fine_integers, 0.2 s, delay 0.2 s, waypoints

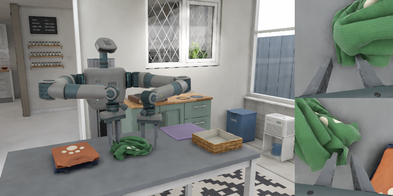R 647 -43 69, 0 0 -100, 42 -91 0, 32. L 632 155 28, 0 1 -100, -51 -86 0, 56. Base. Camera 1800 -228 517, -94 30 -19, 31 95 -1
64657,-4307,6860,-30652,-6806,-63,3242,63249,15547,2760,-30230,8372,25,5559,0,0,0

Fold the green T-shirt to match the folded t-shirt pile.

64662,-4302,6859,-30663,-6675,-18,3242,63282,15577,1878,-30324,8292,17,5560,-3,0,0
